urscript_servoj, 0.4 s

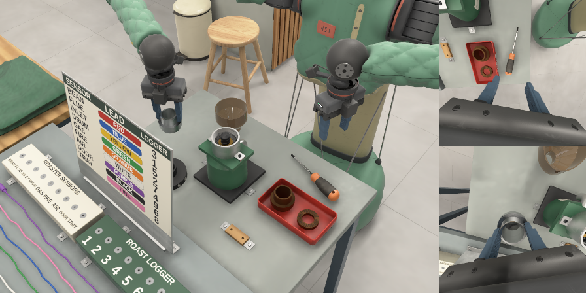R joints 108 56 -101 114 101 -89 37, 697 -265 172, 0 0 -100, -36 93 0, 49. L joints 120 51 -104 129 -70 85 -42, 568 163 222, 0 0 -100, -89 45 0, 54. Torso joints 512. Camera 1343 394 989, -55 -42 -72, -56 83 -5
servoj([1.8903, 0.9701, -1.7584, 1.9975, 1.7590, -1.5609, 0.6384]) # right
rq_move(140) # right
servoj([2.0944, 0.8824, -1.8225, 2.2484, -1.2209, 1.4907, -0.7314]) # left
rq_move(130) # left
set_torso([0.512])

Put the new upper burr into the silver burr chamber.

servoj([1.9209, 0.8311, -1.7072, 1.9871, 1.8290, -1.5832, 0.7701]) # right
rq_move(164) # right
servoj([2.0940, 0.8831, -1.8229, 2.2499, -1.2222, 1.4895, -0.7305]) # left
set_torso([0.513])
